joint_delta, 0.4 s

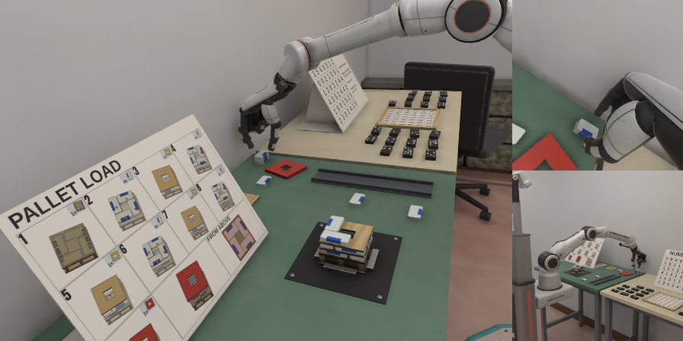R joints 11 57 51 -1 41 -26, 905 -121 58, 1 0 -100, 100 -3 1, 28, tips 21 32 176, 22 101 178, 9 61 105, -14 57 93, -30 55 85. Torso joints 479. Base. Camera 419 872 483, 41 -81 -42, -90 -42 -9

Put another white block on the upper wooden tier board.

R499506498501495501498t500503500i499498500m500500500r500500500l500500500 B500500500
